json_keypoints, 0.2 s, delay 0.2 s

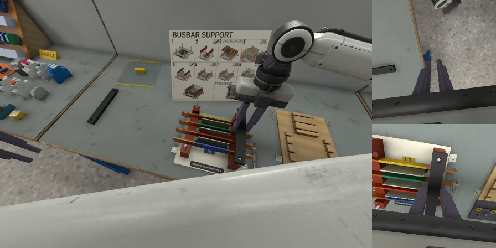R 339 -234 88, -16 7 -98, -38 -92 0, 30. L 310 390 141, 0 0 -100, -92 39 0, 16. Base. Camera 138 -10 474, 52 -7 -85, -14 -99 0
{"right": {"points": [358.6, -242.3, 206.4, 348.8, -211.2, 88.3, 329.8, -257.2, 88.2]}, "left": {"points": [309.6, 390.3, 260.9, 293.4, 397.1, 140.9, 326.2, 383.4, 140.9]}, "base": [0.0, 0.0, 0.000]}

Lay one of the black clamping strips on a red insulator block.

{"right": {"points": [358.7, -242.4, 197.1, 346.8, -216.0, 79.0, 331.5, -252.7, 78.9]}, "left": {"points": [309.7, 390.3, 261.1, 293.5, 397.1, 141.1, 326.3, 383.4, 141.1]}, "base": [-0.1, -0.1, 0.000]}
